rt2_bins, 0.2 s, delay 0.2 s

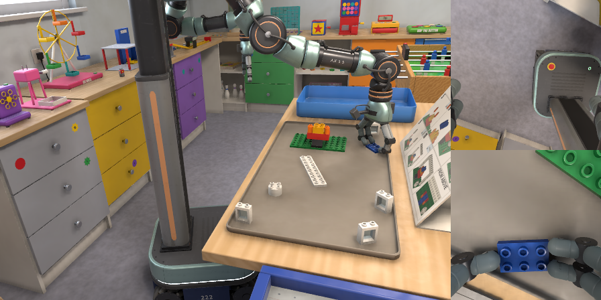R 546 -349 767, 1 -1 -100, -21 98 -1, 43, tips 0 -32 130, 12 28 130, -12 27 130. L 242 280 863, 0 0 -100, 0 -100 0, 126, tips 0 75 145, 12 -74 147, -12 -74 147. Base. Camera 108 -1280 1222, 1 91 -42, 100 -4 -6

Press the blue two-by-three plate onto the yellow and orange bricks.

0 128 128 134 128 128 128 203 128 128 128 128 126 128 128 126 128 128 128 128 128 128 128 0 128 128 128 128 128 128 128 128 128 128 128 128
